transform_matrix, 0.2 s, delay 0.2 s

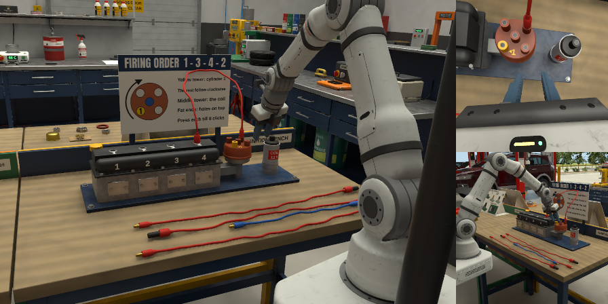R 669 -191 189, 44 -14 -89, -4 -99 13, 33. Base. Camera -302 648 559, 77 -56 -32, -58 -82 4
matrix: 0.895 -0.038 0.444 0.669 0.026 -0.990 -0.137 -0.191 0.445 0.134 -0.885 0.189; gripper: 0.033
base: 0.000 0.000 0.000

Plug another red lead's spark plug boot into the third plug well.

matrix: 0.944 0.187 0.273 0.624 0.247 -0.946 -0.209 -0.219 0.219 0.265 -0.939 0.178
